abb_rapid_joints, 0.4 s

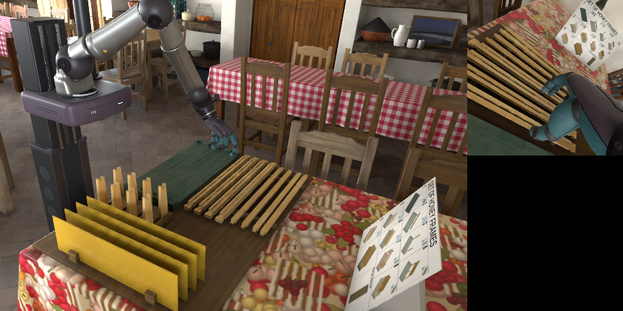R joints -13 59 35 107 66 -47 -51, 479 280 920, 0 0 -100, 100 0 0, 69, tips 15 5 124, 24 87 126, 6 90 125, -10 40 67, -21 39 60. Torso joints 823. Base. Camera 1083 -804 1526, -41 79 -45, 88 48 5
MoveAbsJ [-12.6,59.3,34.7,106.7,65.6,-47.4,-50.6], vmax, fine, tool0;
g_MoveTo 68.9;
Set_thumb [15.2,4.6,124.3];
Set_index [24.0,87.3,125.7];
Set_middle [6.1,89.6,125.4];
Set_ring [-10.0,40.3,66.6];
Set_little [-21.0,38.7,59.9];
Set_torso [823.5];
Set_base [0.0,0.0,0.0];

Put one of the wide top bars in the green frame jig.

MoveAbsJ [-15.6,72.3,31.0,101.6,54.1,-50.0,-41.2], vmax, fine, tool0;
g_MoveTo 32.9;
Set_thumb [15.2,23.0,124.4];
Set_index [23.7,68.5,125.6];
Set_middle [6.1,69.7,125.4];
Set_ring [-10.1,40.5,66.4];
Set_little [-20.7,38.6,60.0];
Set_base [-0.1,0.1,0.0];
